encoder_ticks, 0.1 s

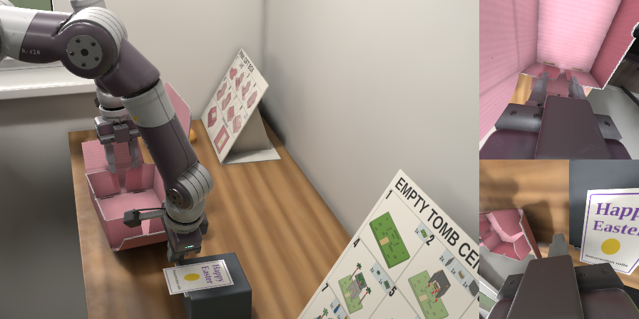R joints 25 54 27 75 36 40 -58, 448 -278 923, 0 42 -91, 2 -91 -42, 0. L joints -14 47 22 99 -5 9 -70, 431 96 933, 6 0 -100, -100 -2 -6, 43. Torso joints 857. Base. Camera 174 -1297 1673, 32 83 -46, 93 -36 1
2334,2666,2359,2905,2462,2506,1390,0,1885,2586,2294,3171,1990,2150,1256,43,857,0,0,2048

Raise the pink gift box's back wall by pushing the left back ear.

2333,2666,2358,2905,2461,2505,1392,0,1887,2604,2289,3157,2012,2158,1231,44,856,0,0,2048
